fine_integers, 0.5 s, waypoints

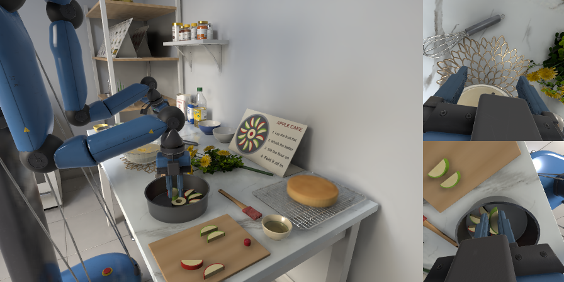R 412 -189 106, 0 -1 -100, -100 7 0, 19. L 420 377 156, 35 16 -92, 43 -90 0, 94. Base. Camera 381 -851 502, 20 92 -34, 98 -21 0
41166,-18909,10649,21412,-22947,110,1878,42049,37691,15621,-29253,-6667,-5913,9400,0,0,0

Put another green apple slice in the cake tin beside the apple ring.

41121,-17409,7976,20165,-24115,25,1603,42062,37684,15617,-29254,-6664,-5915,9400,-1,1,0
